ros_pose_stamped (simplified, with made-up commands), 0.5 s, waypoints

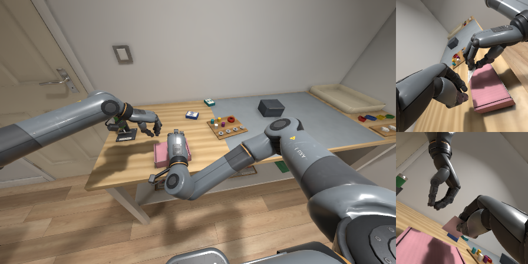R 543 19 122, 83 1 -56, 56 -8 83, 0, tips 17 41 123, 24 54 125, 6 54 124, -13 49 120. L 580 103 134, 7 -7 -100, -32 94 -8, 2, tips 17 -38 123, 24 -56 124, 6 -56 125, -13 -57 121. Base. Head -10 43. Camera 132 -14 536, 72 -13 -68, -17 -98 0
right_pose: {position: {x: 0.5434, y: 0.0189, z: 0.1219}, orientation: {x: 0.649, y: 0.599, z: 0.347, w: 0.316}}
right_gripper: {position: 0.0000}
right_thumb: {thumb_x: 0.0169, thumb_y: 0.0415, thumb_z: 0.1230}
right_index: {index_x: 0.0241, index_y: 0.0538, index_z: 0.1248}
right_middle: {middle_x: 0.0056, middle_y: 0.0544, middle_z: 0.1242}
right_ring: {ring_x: -0.0127, ring_y: 0.0488, ring_z: 0.1203}
left_pose: {position: {x: 0.5804, y: 0.1035, z: 0.1341}, orientation: {x: -0.164, y: 0.985, z: -0.039, w: 0.027}}
left_gripper: {position: 0.0020}
left_thumb: {thumb_x: 0.0170, thumb_y: -0.0378, thumb_z: 0.1234}
left_index: {index_x: 0.0243, index_y: -0.0564, index_z: 0.1243}
left_middle: {middle_x: 0.0056, middle_y: -0.0561, middle_z: 0.1249}
left_ring: {ring_x: -0.0134, ring_y: -0.0568, ring_z: 0.1214}
base: {forward: 0.0000, left: 0.0000, turn_left: 0.000}
head: {pan: -0.176, tilt: 0.751}

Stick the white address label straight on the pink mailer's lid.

right_pose: {position: {x: 0.5419, y: 0.0223, z: 0.1017}, orientation: {x: 0.649, y: 0.591, z: 0.357, w: 0.320}}
right_gripper: {position: 0.0006}
right_thumb: {thumb_x: 0.0184, thumb_y: 0.0509, thumb_z: 0.1196}
right_index: {index_x: 0.0241, index_y: 0.0483, index_z: 0.1228}
right_middle: {middle_x: 0.0056, middle_y: 0.0509, middle_z: 0.1226}
right_ring: {ring_x: -0.0129, ring_y: 0.0491, ring_z: 0.1207}
left_pose: {position: {x: 0.5805, y: 0.1026, z: 0.1341}, orientation: {x: -0.162, y: 0.986, z: -0.038, w: 0.027}}
left_gripper: {position: 0.0017}
left_thumb: {thumb_x: 0.0171, thumb_y: -0.0378, thumb_z: 0.1234}
left_index: {index_x: 0.0243, index_y: -0.0565, index_z: 0.1243}
left_ring: {ring_x: -0.0130, ring_y: -0.0567, ring_z: 0.1214}
head: {pan: -0.175, tilt: 0.749}
